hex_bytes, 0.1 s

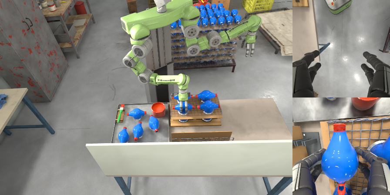R 140 1233 1017, 0 98 -19, 5 19 98, 71, tips 19 -44 146, 18 43 147, -18 43 146, -18 -45 146. L 707 1052 1421, 0 100 -1, 5 1 100, 111, tips 18 64 147, 18 -64 146, -18 -64 147, -18 64 147. Base. Camera 1396, -9 73 68, 99 12 0

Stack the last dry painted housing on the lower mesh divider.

7FD7FD7D08008008006D780080080080080D7FD8008008008007F17FC8008008008008008001D3800800800800800800800800800800800800800800800
